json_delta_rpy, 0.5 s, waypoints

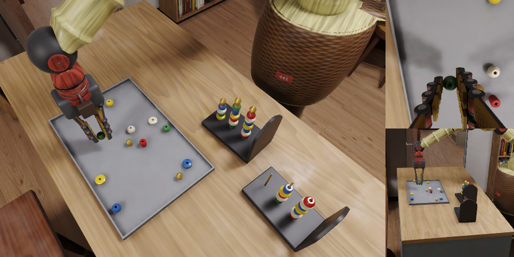R 741 -327 75, 0 0 -100, -94 33 0, 20. Base. Camera 920 93 668, -46 -31 -83, -55 84 0

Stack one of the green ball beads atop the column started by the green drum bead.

{"arm": {"position": {"x": -36.2, "y": 143.1, "z": 67.9}, "rotation": {"roll": 0.1, "pitch": 0.3, "yaw": 0.0}, "grip": 0.14}, "base": {"forward": 0.0, "left": -0.2, "turn_left": 0.0}}
